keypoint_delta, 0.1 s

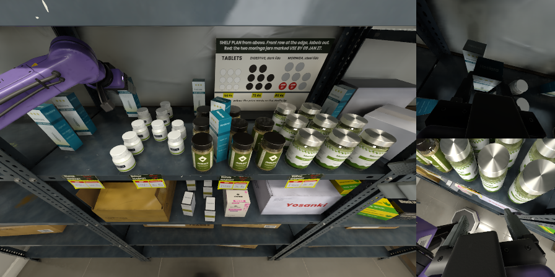R 394 253 170, -31 85 43, 82 0 58, 82. L -312 194 514, -7 61 79, 100 2 8, 51. Base. Head 0 40. Camera 1553, 0 64 77, 100 0 0

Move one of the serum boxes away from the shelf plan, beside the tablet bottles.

R500500500 L478501458506502493515501503 B500500500
